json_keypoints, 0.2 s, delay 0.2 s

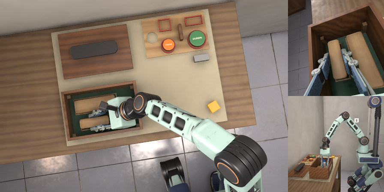R 437 387 77, -3 66 -75, 99 -6 -9, 33. Base. Camera 389 236 1406, 7 -3 -100, -22 -98 1
{"arm": {"points": [440.9, 307.9, 167.8, 411.2, 388.4, 79.8, 463.4, 385.3, 75.0]}, "base": [0.0, 0.0, 0.000]}

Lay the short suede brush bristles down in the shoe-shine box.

{"arm": {"points": [440.7, 307.2, 155.3, 427.0, 386.7, 65.8, 446.9, 385.5, 64.0]}, "base": [-0.1, 0.1, 0.000]}
